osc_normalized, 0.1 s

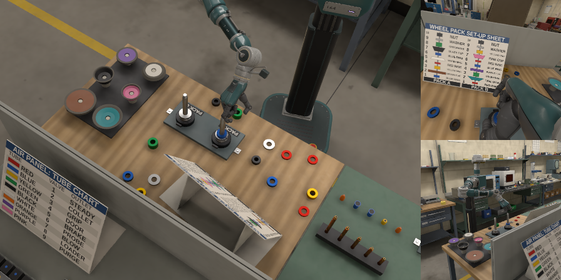R 585 -268 1035, 32 34 -89, 76 -65 3, 33, tips 16 14 109, 15 80 110, 6 44 75, -10 40 66, -21 39 60. Base. Camera 1586 -187 2506, -51 -9 -85, -23 97 4

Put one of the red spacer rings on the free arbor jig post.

[-0.003, 0.123, -0.080, 0.008, -0.004, 0.109, 0.31, 0.000, 0.000, 0.000, 0.000, 0.000, 0.000, 0.000, 0.000, 0.000, 0.000, 0.000, 0.000, 0.000, 0.000, 0.000, 0.000, 0.000, 0.000]
